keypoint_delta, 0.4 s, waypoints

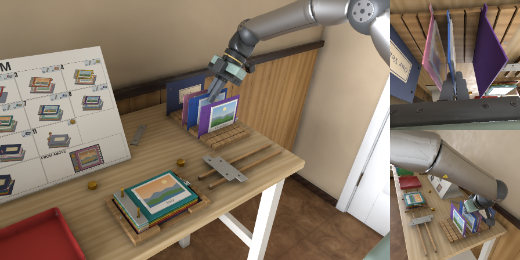R 69 436 874, -48 82 -32, 61 4 -79, 4. Camera 536, 3 53 84, 100 -6 0

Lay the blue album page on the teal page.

R495487496502500497497500504
